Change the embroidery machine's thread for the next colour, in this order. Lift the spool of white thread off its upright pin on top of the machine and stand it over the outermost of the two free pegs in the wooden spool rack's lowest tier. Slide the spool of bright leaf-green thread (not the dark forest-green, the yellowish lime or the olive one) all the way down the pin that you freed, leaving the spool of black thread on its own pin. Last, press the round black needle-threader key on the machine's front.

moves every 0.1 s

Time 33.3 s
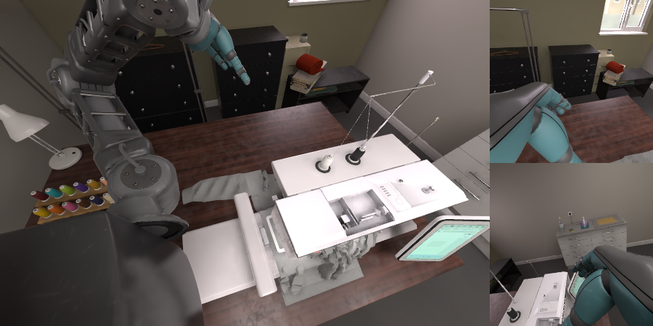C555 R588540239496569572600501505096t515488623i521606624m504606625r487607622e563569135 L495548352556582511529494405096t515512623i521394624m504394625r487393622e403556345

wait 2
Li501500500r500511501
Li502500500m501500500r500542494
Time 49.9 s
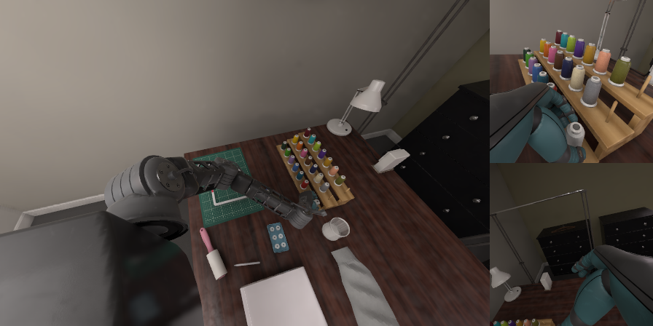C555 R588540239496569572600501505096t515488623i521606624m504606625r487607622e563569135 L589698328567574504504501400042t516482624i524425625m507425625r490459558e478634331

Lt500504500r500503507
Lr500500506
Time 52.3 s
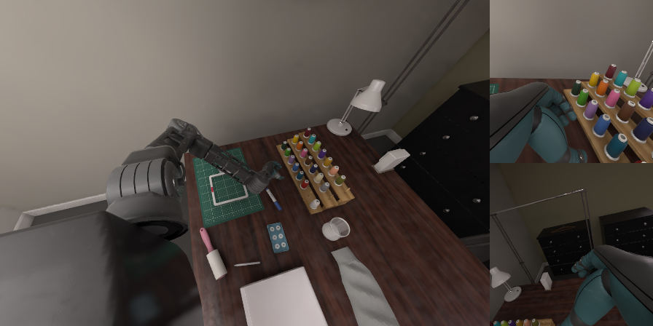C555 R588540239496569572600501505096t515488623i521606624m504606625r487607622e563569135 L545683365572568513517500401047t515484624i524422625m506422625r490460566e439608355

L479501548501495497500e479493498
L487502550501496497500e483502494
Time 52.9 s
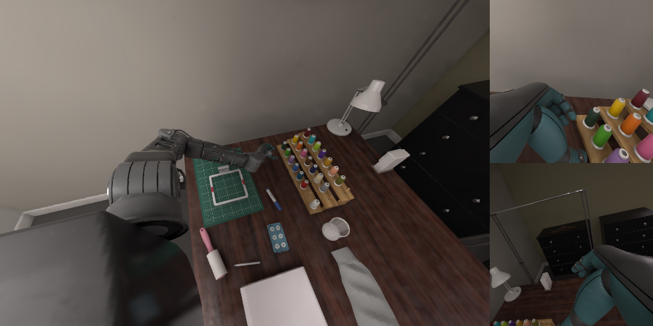C555 R588540239496569572600501505096t515488623i521606624m504606625r487607622e563569135 L543684397575563520526500403047t515484624i524422625m506422625r490460566e433616349

L521501527501498499500e520527486
L519501519500498499500
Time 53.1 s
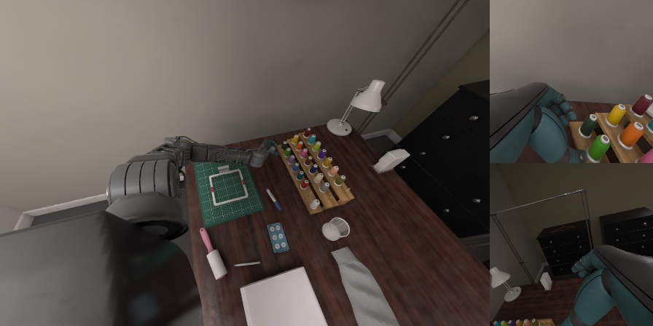C555 R588540239496569572600501505096t515488623i521606624m504606625r487607622e563569135 L547684404575562522528500404047t515484624i524422625m506422625r490460566e437622346

L511501510500499499500
hold
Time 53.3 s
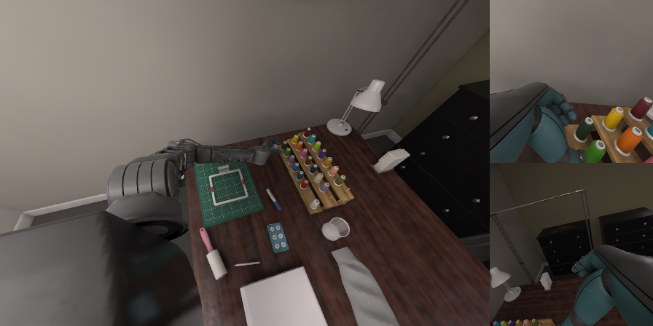C555 R588540239496569572600500505096t515488623i521606624m504606625r487607622e563569135 L550684407575562522529500404047t515484624i524422625m506422625r490460566e440624345

hold
hold
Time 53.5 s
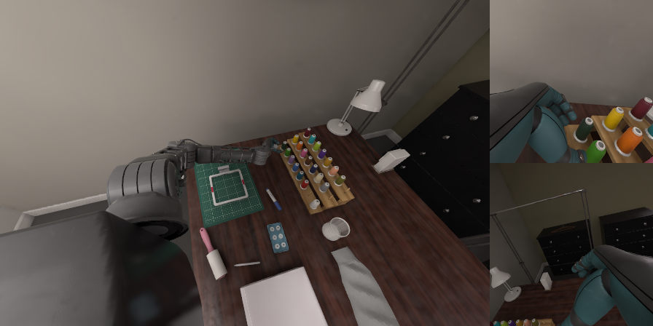C555 R588540239496569572600501505096t515488623i521606624m504606625r487607622e563569135 L550684407575562522528500404047t515484624i524422625m506422625r490460566e440624345

hold
hold
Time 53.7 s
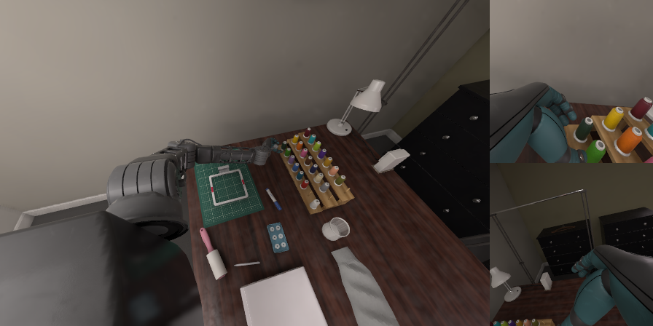C555 R588540239496569572600500505096t515488623i521606624m504606625r487607622e563569135 L550684407575562522529500404047t515484624i524422625m506422625r490460566e440624345

L507505502t500495500i500505500m500504500
L514512504
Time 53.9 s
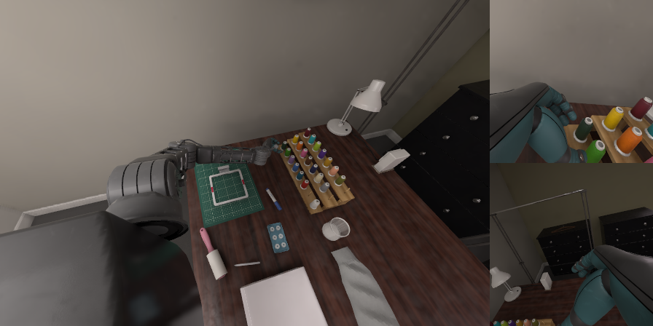C555 R588540239496569572600501505096t515488623i521606624m504606625r487607622e563569135 L550684407575562522529500404047t515484624i524422625m506422625r490460566e441625345

L519515504t500499500i500500501m500500501
L519516504t500495500i500501500m500502500
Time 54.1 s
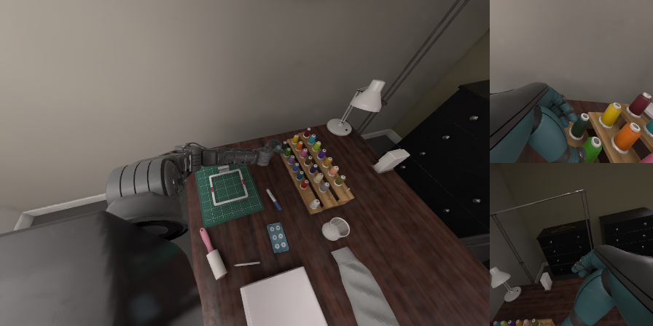C555 R588540239496569572600500505096t515488623i521606624m504606625r487607622e563569135 L555688408575562522528500404040t516480624i524426625m506425625r490460566e446628343

L518516505t499501500m501500500
L517515504t500495499i500504499m500504499
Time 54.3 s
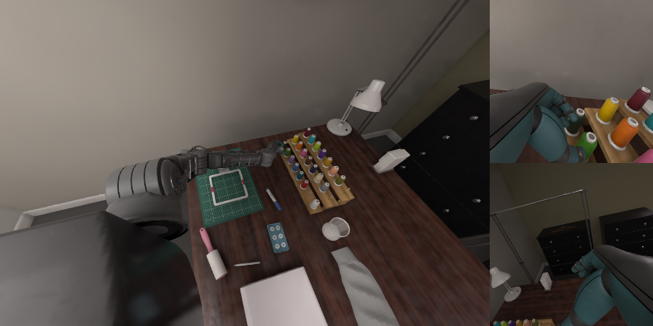C555 R588540239496569572600501505096t515488623i521606624m504606625r487607622e563569135 L559691409576562522528500404038t515479624i524426625m506426625r490460566e452630341

L516513503t500501500i500501500m500501500
L514511503
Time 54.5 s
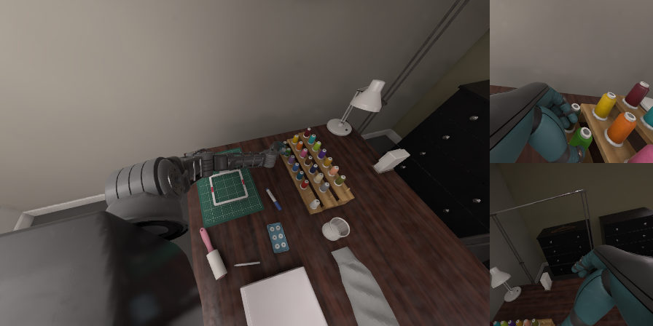C555 R588540239496569572600500505096t515488623i521606624m504606625r487607622e563569135 L563694410576562522528500404035t515478624i524428625m506427625r490460566e458632339

L511509504
L508507503
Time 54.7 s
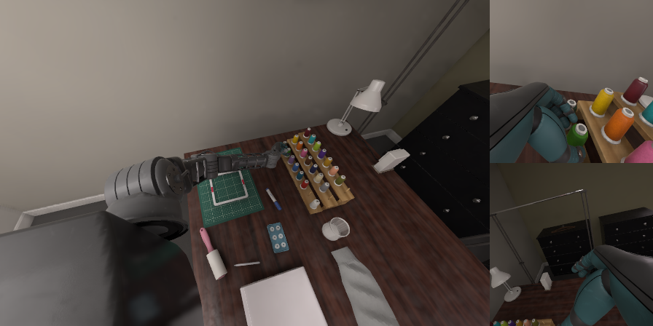C555 R588540239496569572600500505096t515488623i521606624m504606625r487607622e563569135 L565696411575562522528500404037t515479624i524427625m506427625r490460566e462633338

L505504501
hold
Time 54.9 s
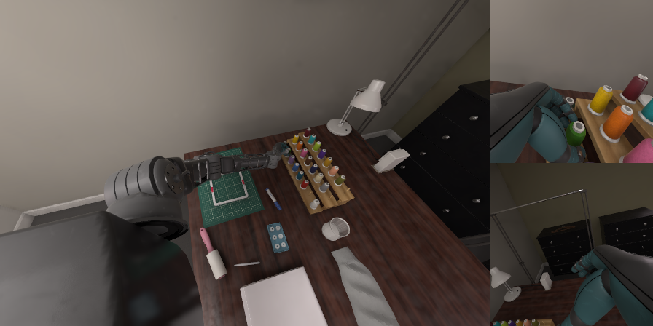C555 R588540239496569572600500505096t515488623i521606624m504606625r487607622e563569135 L566697411576562522528500404037t515479624i524427625m506427625r490460566e464633337

hold
hold
Lt500495500i500505500m500505500
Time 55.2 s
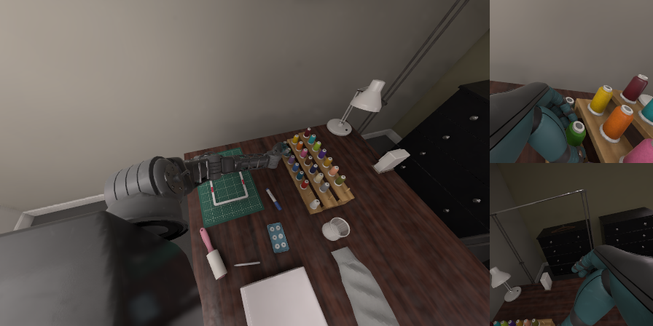C555 R588540239496569572600501505096t515488623i521606624m504606625r487607622e563569135 L567697411575562522529500404037t515479624i524427625m506427625r490460566e464633337

hold
Li500505500m500505500
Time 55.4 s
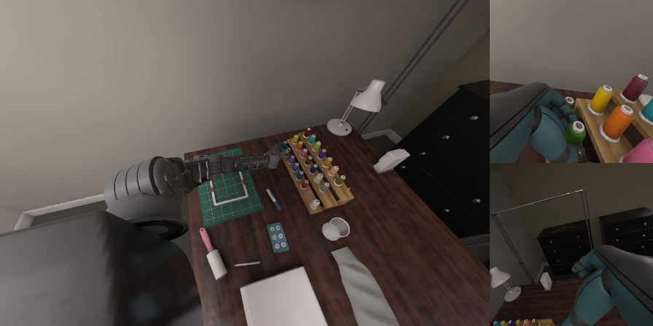C555 R588540239496569572600501505096t515488623i521606624m504606625r487607622e563569135 L567697411575562522529500404031t515476624i524430625m506431625r490460566e464633337

Lt500496500i500505500m500505500
Lt500496500i500505500m500505500
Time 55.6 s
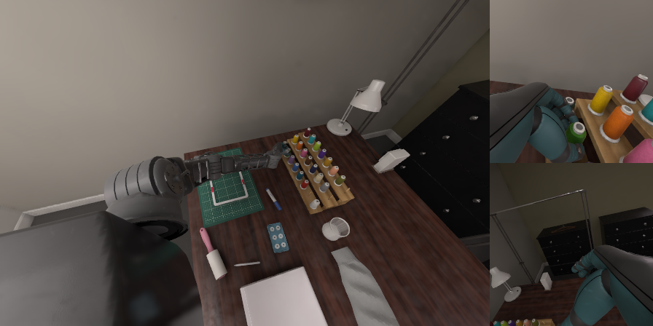C555 R588540239496569572600501505096t515488623i521606624m504606625r487607622e563569135 L567697411575562522529500404028t515475624i524433625m506432625r490460566e464633337

Lt500501500i500505500m500499500
Lt500496499i500501499m500502499
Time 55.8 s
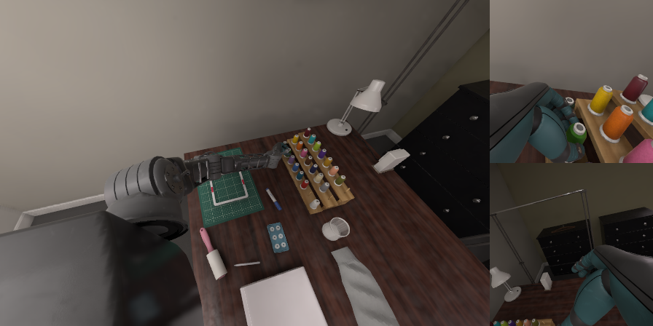C555 R588540239496569572600501505096t515488623i521606624m504606625r487607622e563569135 L566697411575562522529500404027t515476625i524435626m506433626r490460566e464633337

L500501500t500489497i499504498m500505498r500500498
Lt501482495i499506498m500508497r500500497
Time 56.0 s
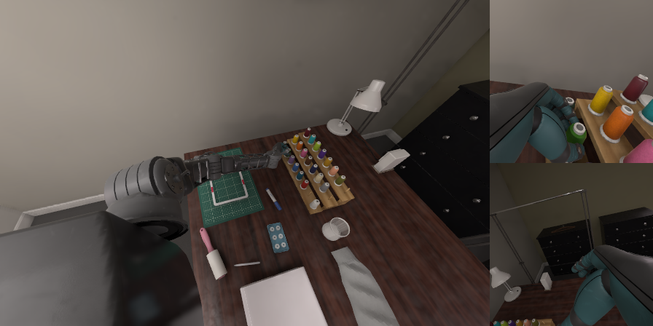C555 R588540239496569572600501505096t515488623i521606624m504606625r487607622e563569135 L566697411575562522529500404026t515475624i524434625m506433625r490460565e464633337

Lt501482495i499508498m500508497
L500498500r500500497
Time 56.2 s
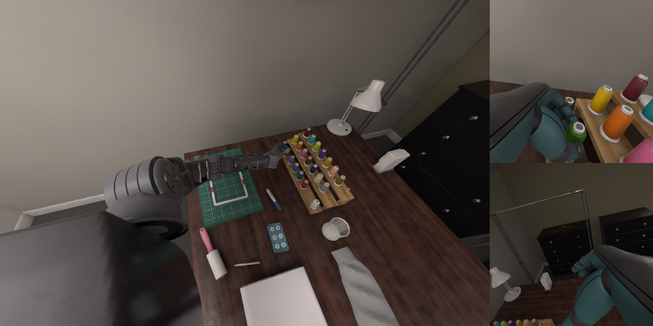C555 R588540239496569572600501505096t515488623i521606624m504606625r487607622e563569135 L567697411575562522529500404024t515474624i524435625m507434625r490460563e464633337

L500489500r500500497
L500478501e488492511
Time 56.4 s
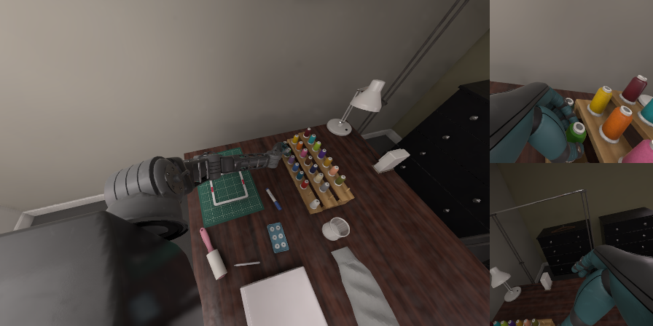C556 R588540239496569572600501505096t515488623i521606624m504606625r487607622e563569135 L567696411575562522529500404024t515474624i524435625m507434625r490460561e463633337

L500468501r500499497e485488515
L500462501e484486515
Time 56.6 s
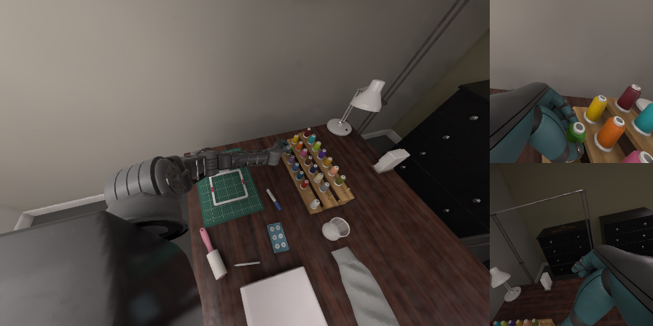C555 R588540239496569572600501505096t515488623i521606624m504606625r487607622e563569135 L566689411575562523529500404024t515474624i524435625m507434625r490459560e460630341

L502460499500501500500e485485515
L505461498500502500500m499509497r500499498e488485515
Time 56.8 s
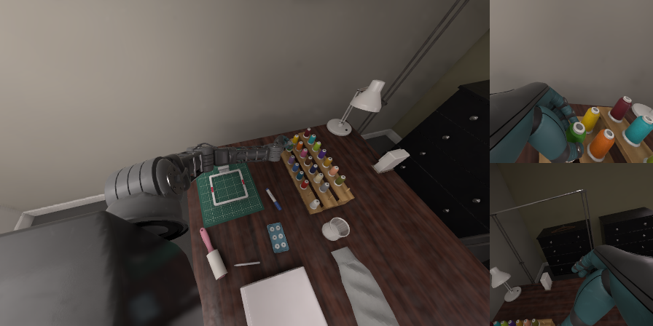C555 R588540239496569572600501505096t515488623i521606624m504606625r487607622e563569135 L567680411575562522528500404024t515474624i524435625m507434625r490459558e456627344

L510457497500503500500e493484515
L515453496500504500500e498483514
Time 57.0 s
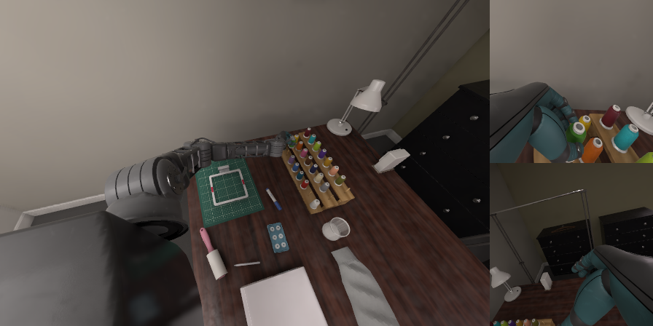C555 R588540239496569572600501505096t515488623i521606624m504606625r487607622e563569135 L568671410576562521526500404024t515474624i524435625m506434625r490458557e455623347

L519453495500504500500r500499499e503485511
L519457494500503500500e506487509
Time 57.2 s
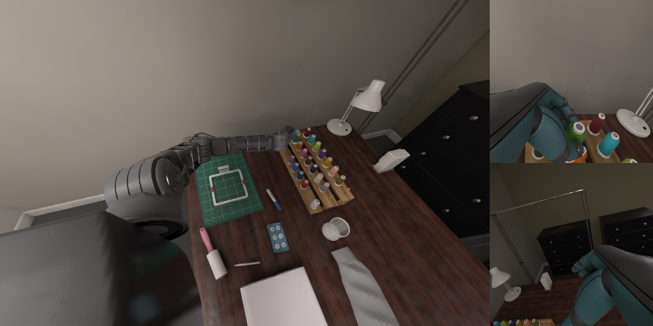C555 R588540239496569572600501505096t515488623i521606624m504606625r487607622e563569135 L572661409576562519524500403024t515474624i524435625m506434625r490458557e455620350

L515463494500503500500e506489508
L511470496e504491506
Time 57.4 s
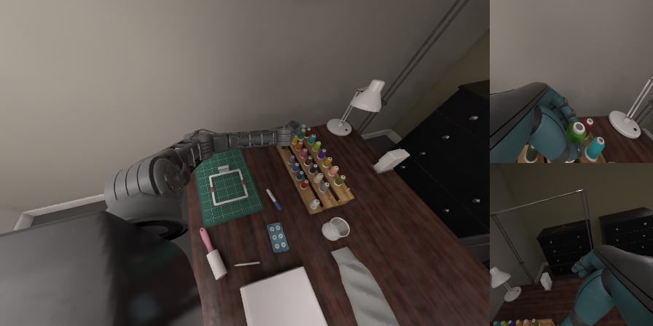C555 R588540239496569572600500505096t515488623i521606624m504606625r487607622e563569135 L575654408576562518522500402024t515474624i524435625m506434625r490457556e456618351

L506483498
L502495499
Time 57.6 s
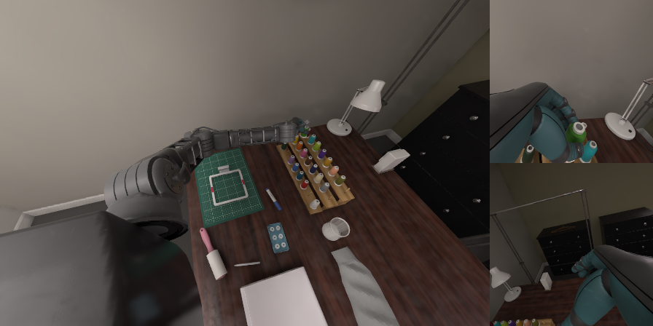C555 R588540239496569572600501505096t515488623i521606624m504606625r487607622e563569135 L577648407577562517521500402024t515474624i524435625m506434625r490457556e457616352

hold
hold
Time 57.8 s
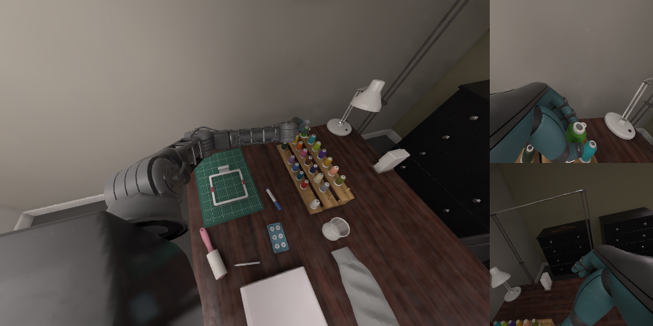C555 R588540239496569572600501505096t515488623i521606624m504606625r487607622e563569135 L577648407577562517521500402024t515474624i524435625m506434625r490457556e457616352

hold
B499500495
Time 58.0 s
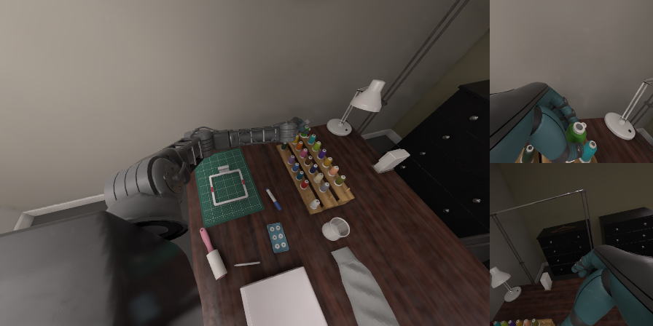C555 R588540239496569572600501505096t515488623i521606624m504606625r487607622e563569135 L577648407577562517521500402024t515474624i524435625m506434625r490457556e457616352

B497500486
B495500476
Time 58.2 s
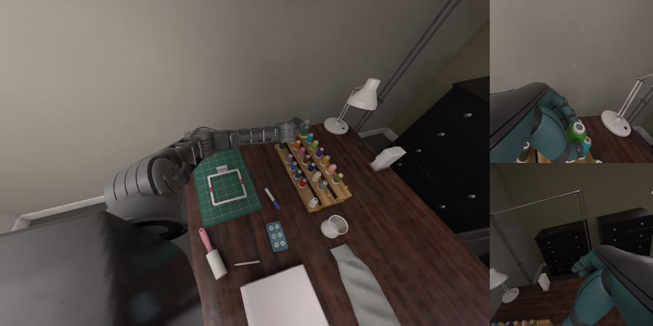C555 R588540239496569572600501505096t515488623i521606624m504606625r487607622e564569136 L577648407577562517521500402024t515474624i524435625m506434625r490457556e456616352

B493499467
B491499458
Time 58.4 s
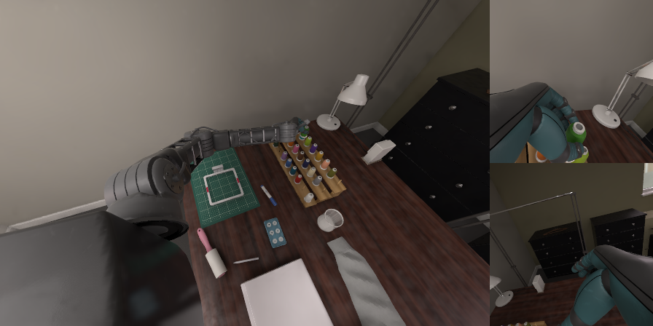C555 R588540239496569572600500505096t515488623i521606624m504606625r487607622e565569137 L577648407577562517521500402024t515474624i524435625m506434625r490457556e455616352

B489500449
B487499442
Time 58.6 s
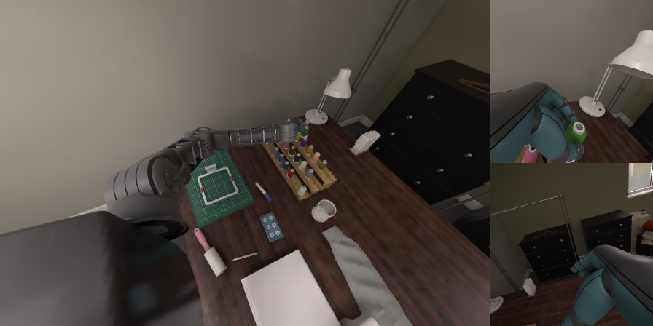C555 R588540239496569572600500505096t515488623i521606624m504606625r487607622e566569138 L577648407577562517521500402024t515474624i524435625m506434625r490457556e455616352

B485497436
B484497430
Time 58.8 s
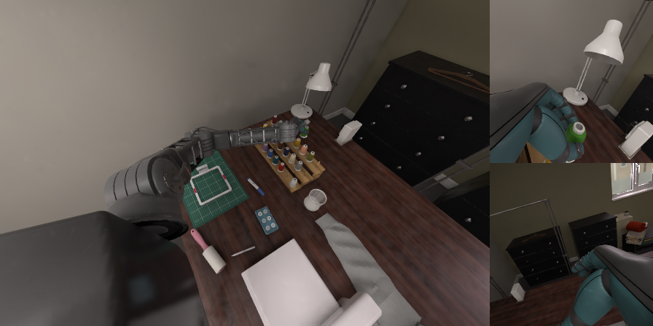C555 R588540239496569572600500505096t515488623i521606624m504606625r487607622e566569138 L577648407577562517521500402024t515474624i524435625m506434625r490457556e454616353

B483496425
B483494423
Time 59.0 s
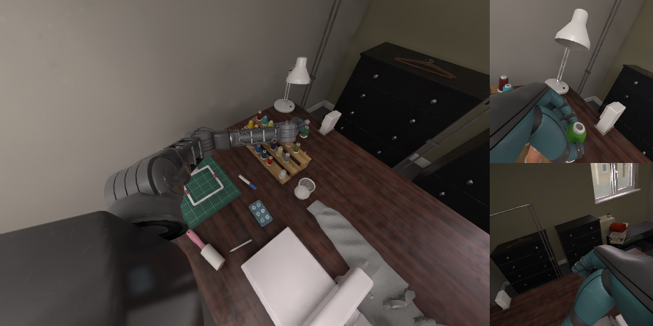C555 R588540239496569572600501505096t515488623i521606624m504606625r487607622e566569139 L577648407577562517521500402024t515474624i524435625m506434625r490457556e454616353

B483493421
Lt502483496 B483493420
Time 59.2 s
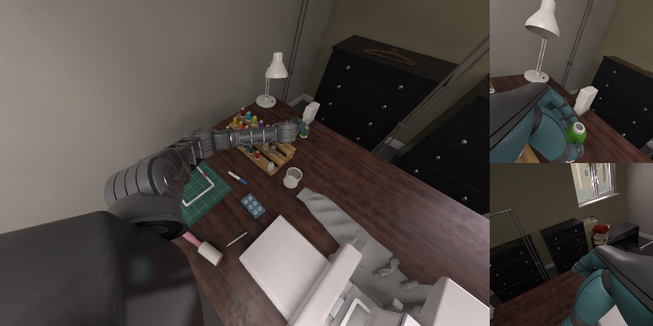C556 R588540239496569572600500505096t515488623i521606624m504606625r487607622e566569139 L577648407577562517521500402024t515474624i524435625m506434625r490457556e454616353

B483492420
B484490422
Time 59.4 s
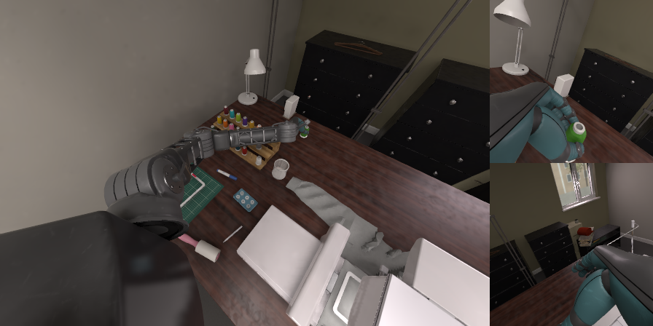C555 R588540239496569572600501505096t515488623i521606624m504606625r487607622e566569139 L577648407577562517521500402024t516474624i524435625m506434625r490457556e454616353

B486489425
B487490430
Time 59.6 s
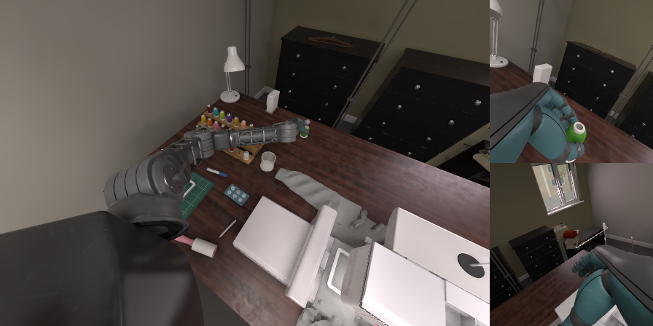C556 R588540239496569572600500505096t515488623i521606624m504606625r487607622e566569139 L577648407577562517521500402024t516474624i524435625m506434625r490457556e454616353

B488491435
B491491441
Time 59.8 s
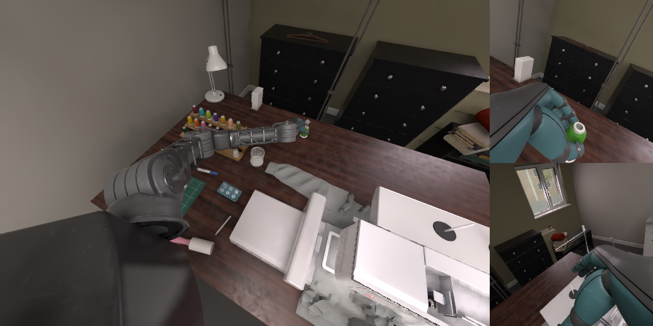C555 R588540239496569572600501505096t515488623i521606624m504606625r487607622e565569138 L577648407577562517521500402024t516474624i524435625m506434625r490457556e455616353

B493491448
B494493456
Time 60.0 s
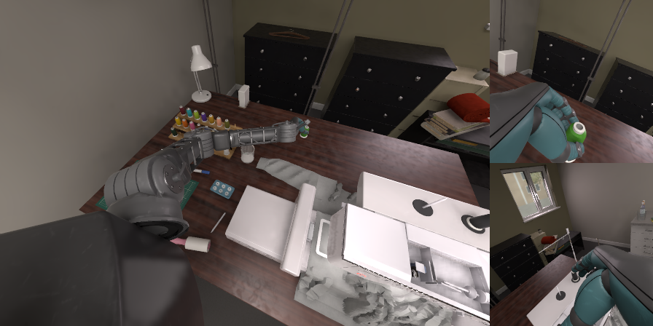C556 R588540239496569572600500505096t515488623i521606624m504606625r487607622e563569135 L577648407577562517521500402024t516474624i524435625m506434625r490457556e457616352

B495494465
L499500501500501500500 B497496475
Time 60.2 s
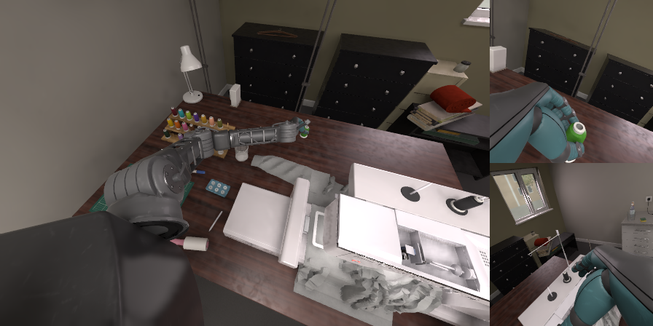C555 R588540239496569572600501505096t515488623i521606624m504606625r487607622e564569136 L577648407577562517521500402024t516474624i524435625m506434625r490457556e456616352

B498497485
B499499494
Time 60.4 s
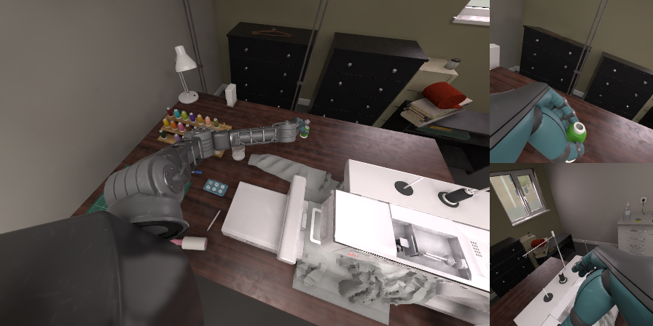C555 R588540239496569572600500505096t515488623i521606624m504606625r487607622e563569136 L577648407577562516521500402024t516474624i524435625m506434625r490457556e457616352

L499499501
hold
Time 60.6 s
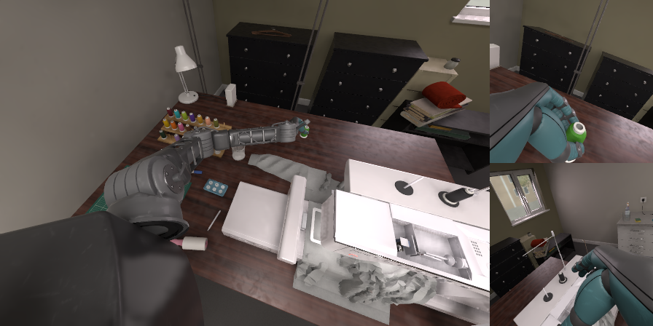C555 R588540239496569572600501505096t515488623i521606624m504606625r487607622e563569135 L577648407577562516521500402024t516474624i524435625m506434625r490457556e457616352

hold
hold
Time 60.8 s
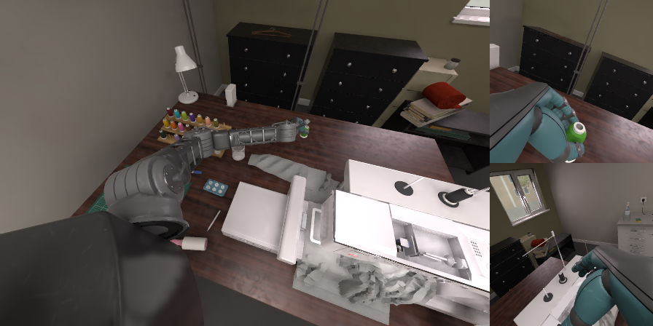C555 R588540239496569572600500505096t515488623i521606624m504606625r487607622e563569135 L577648407577562516520500402024t516474624i524435625m506434625r490457556e457616352

hold
hold
hold
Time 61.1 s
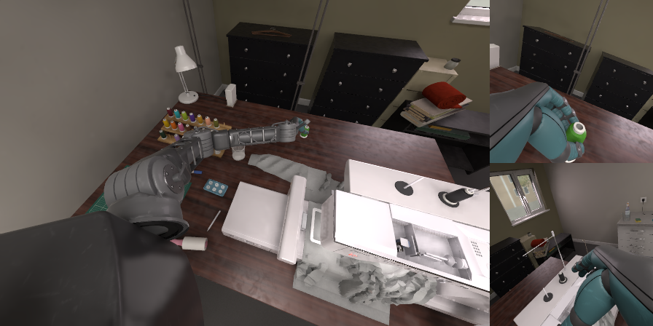C555 R588540239496569572600501505096t515488623i521606624m504606625r487607622e563569135 L577648407577562516520500402024t516474624i524435625m506434625r490457556e457616352

Rt505503501i500503499
Rt534524502i501513494m500508499r500503499
